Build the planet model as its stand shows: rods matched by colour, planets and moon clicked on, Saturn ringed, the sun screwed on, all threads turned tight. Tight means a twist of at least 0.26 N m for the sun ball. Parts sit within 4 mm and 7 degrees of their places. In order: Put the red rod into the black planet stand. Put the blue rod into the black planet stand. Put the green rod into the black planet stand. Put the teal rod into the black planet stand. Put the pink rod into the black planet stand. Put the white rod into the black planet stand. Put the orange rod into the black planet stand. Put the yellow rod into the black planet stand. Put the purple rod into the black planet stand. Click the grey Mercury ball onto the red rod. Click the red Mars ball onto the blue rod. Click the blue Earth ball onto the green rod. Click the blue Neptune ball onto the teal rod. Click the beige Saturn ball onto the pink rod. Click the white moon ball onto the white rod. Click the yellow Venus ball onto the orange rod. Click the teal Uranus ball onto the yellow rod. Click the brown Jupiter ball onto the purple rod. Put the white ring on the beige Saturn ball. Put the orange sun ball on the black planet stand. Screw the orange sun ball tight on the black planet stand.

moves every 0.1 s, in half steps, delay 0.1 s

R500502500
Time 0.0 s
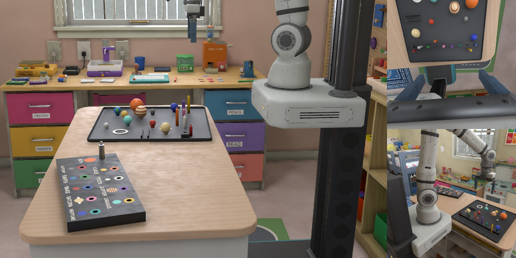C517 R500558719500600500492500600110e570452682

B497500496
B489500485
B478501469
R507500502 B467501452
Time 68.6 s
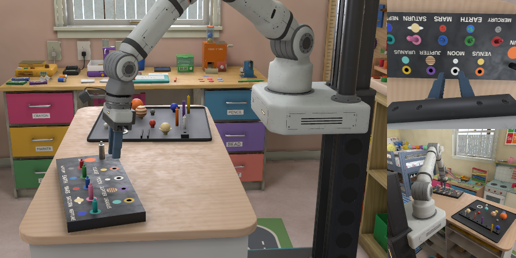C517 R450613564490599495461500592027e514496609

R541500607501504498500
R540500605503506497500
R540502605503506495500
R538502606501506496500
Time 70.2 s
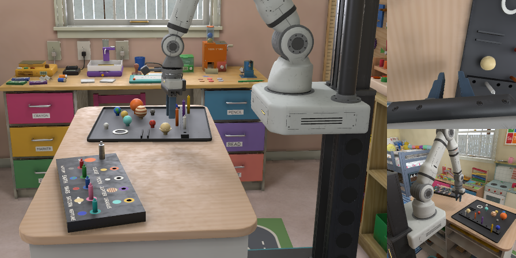C517 R484612654497600499475500597027e524469656

R537506600503506495500
R533510595503506497500
R527514580
R523518562501502498500
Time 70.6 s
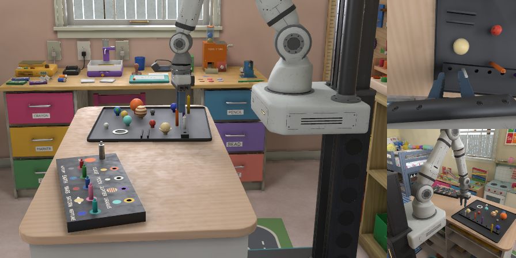C517 R492614675499600500479500598027e525469668

R514518538
R507518519
hold
R499506502
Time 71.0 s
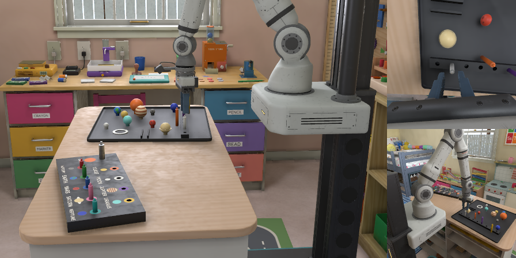C517 R494616679500600500479500598027e523471672

R498502501
R500502500500502500500
hold
R500504500
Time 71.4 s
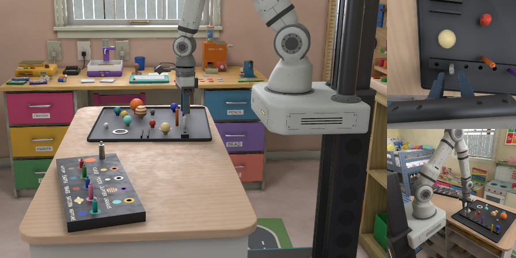C517 R494616679500600500480500598027e523471672

R500516500
R500530500500498500500
R500542500
R498544501
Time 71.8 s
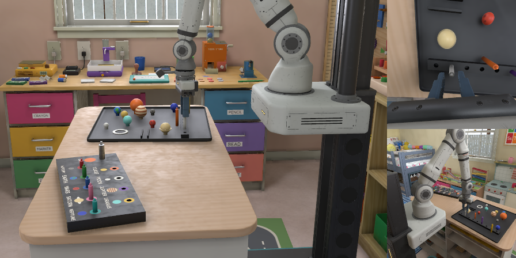C517 R494621679500600500479500598027e518474673

R500534500
R500520500500500500473
hold
hold
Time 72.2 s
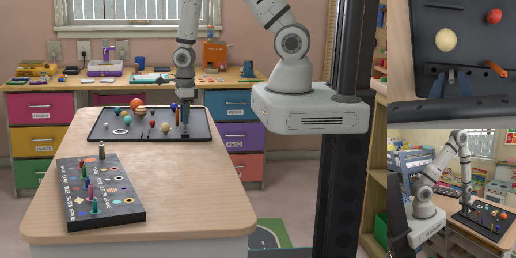C517 R493626679500600500479500598016e514478674

R500502500500502500500
hold
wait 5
R500500500
R502490499
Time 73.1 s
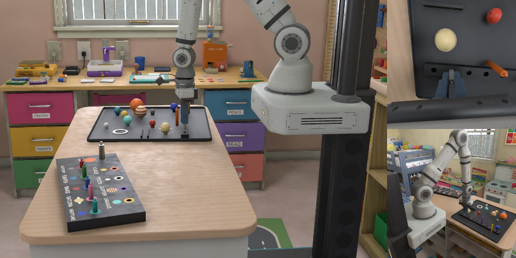C517 R493626679500600500480500598010e514478674

R501478498
R498466492
R493458481
R484460455
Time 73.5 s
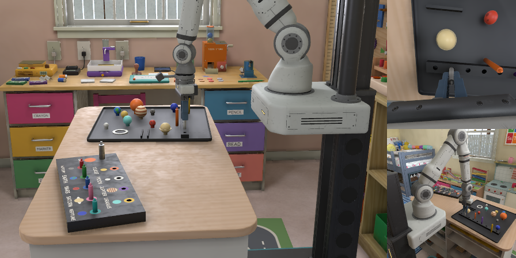C517 R493619677500600500480500598010e520473671

R475468428
R465480408
R463488398
R462492394
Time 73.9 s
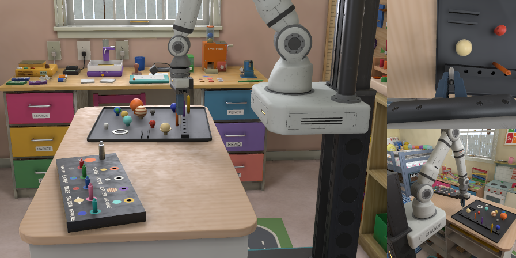C517 R487614662500600501480500598010e522470659

R461496392
R461498392
R462500394
R462500394
